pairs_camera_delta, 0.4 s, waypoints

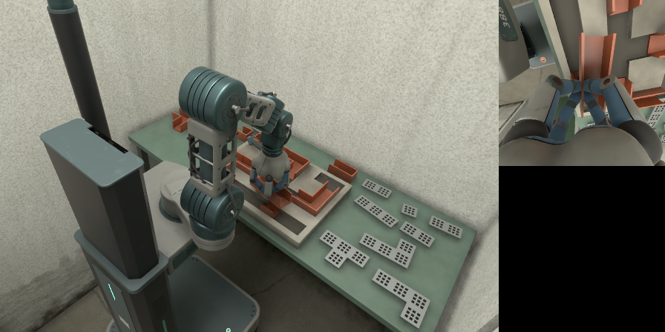R 59 74 1047, -3 73 68, 99 11 -8, 3, tips 0 -11 156, 12 0 156, 0 12 156, -11 0 156. Base. Camera 857, 6 -75 -66

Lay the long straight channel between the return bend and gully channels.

position x=-66 y=-16 z=+23 rotation rx=+1.3 ry=-9.6 rz=-6.3 grip=-3 thumb thumb_x=+0 thumb_y=+25 thumb_z=-18 index index_x=-39 index_y=+0 index_z=-33 middle middle_x=+0 middle_y=-38 middle_z=-32 ring ring_x=+37 ring_y=+0 ring_z=-30 | base forward=+0 left=+0 turn_left=+0.0
